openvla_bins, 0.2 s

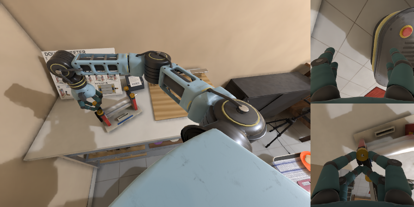R -298 10 510, 0 62 78, 93 -28 23, 18, tips 18 -17 130, 19 18 131, -19 5 130, -19 -5 130. L -237 805 614, 0 62 78, 72 -55 44, 112, tips 19 66 131, 19 -66 131, -19 -66 131, -19 66 131. Base. Head -44 52. Camera 1355, 0 -62 -78

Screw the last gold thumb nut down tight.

125 128 128 128 152 160 8 128 128 128 128 128 128 128 128 128 128 128 128 128 128 128 128 128 128 255 128 128 128 128 128 128 128 128 128 128 128 128 128 128 128 128 128
